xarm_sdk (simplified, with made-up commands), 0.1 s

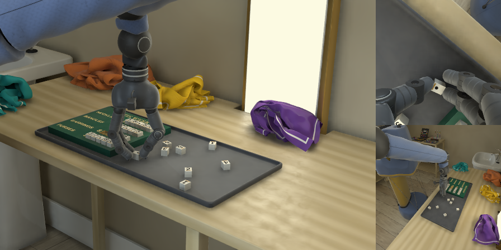R 520 -447 33, 0 0 -100, -18 98 0, 13, tips 0 -19 177, 15 16 178, -15 18 179. Base. Camera -769 -947 629, 90 26 -36, 29 -96 2
arm.set_servo_cartesian([519.7, -446.8, 33.4, -179.7, 0.0, -169.4])
arm.set_gripper_position(75)
arm.move_thumb(0.0, -19.0, 176.9)
arm.move_index(15.2, 16.1, 177.8)
arm.move_middle(-15.2, 17.8, 178.8)
base.move(0.0, 0.0, 0.0)

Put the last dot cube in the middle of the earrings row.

arm.set_servo_cartesian([519.7, -446.9, 33.1, -179.8, 0.0, -169.4])
arm.set_gripper_position(57)
arm.move_thumb(0.0, -15.8, 175.8)
arm.move_index(15.2, 16.2, 177.7)
arm.move_middle(-15.2, 14.8, 177.7)
